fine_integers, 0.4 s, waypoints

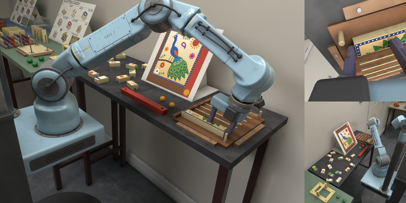R 373 -486 35, 1 20 -98, -1 98 20, 58. Base. Camera -248 -792 443, 63 64 -45, 73 -68 4
37292,-48633,3544,-73,31181,3195,5798,0,0,0

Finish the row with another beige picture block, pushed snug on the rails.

37352,-49037,4253,-80,31185,3211,5798,0,4,1
